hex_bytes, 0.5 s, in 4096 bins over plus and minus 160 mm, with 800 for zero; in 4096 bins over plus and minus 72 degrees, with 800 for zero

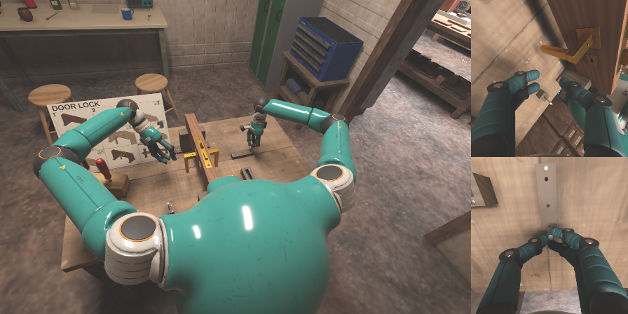R 174 786 783, 0 100 0, -34 0 94, 0, tips 0 -9 145, 12 9 147, -12 5 145. L -187 709 591, 57 79 -22, 74 -61 -30, 30, tips 0 24 145, 12 -23 147, -12 -23 147. Base. Camera 856, 8 75 66, 99 -11 0

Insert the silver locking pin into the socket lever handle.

A7D79143681B82143CFFF800800800800800800800800800800800800800800800C27800800800800800800800800800800800800
